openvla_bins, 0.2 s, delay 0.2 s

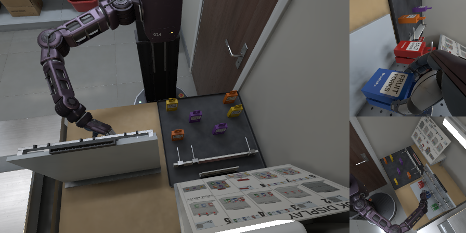R -270 111 788, 9 93 36, 99 -13 11, 48, tips 13 10 105, 18 70 105, 3 71 105, -10 64 102, -23 65 92. Base. Camera 1768, 4 -46 -89

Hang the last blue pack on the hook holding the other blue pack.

128 128 128 128 128 128 108 127 115 131 129 136 129 128 132 129 128 128 128 128 128 128 128 128 128
